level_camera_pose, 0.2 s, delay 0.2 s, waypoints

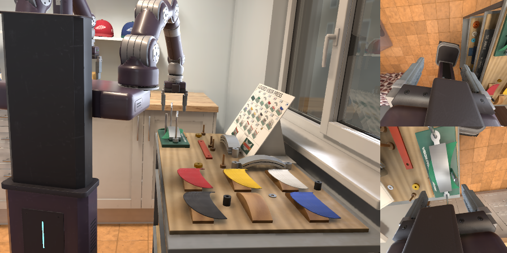R -57 299 1562, 0 100 0, -99 0 -17, 86. L -429 165 1480, 0 100 0, 99 0 -13, 94. Base. Camera 455, 1 24 97, 100 -6 0
R486575641500600500401500483086 L393541620500600500599500487094 B500500500

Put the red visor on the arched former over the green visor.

R490574617500600500401500483086
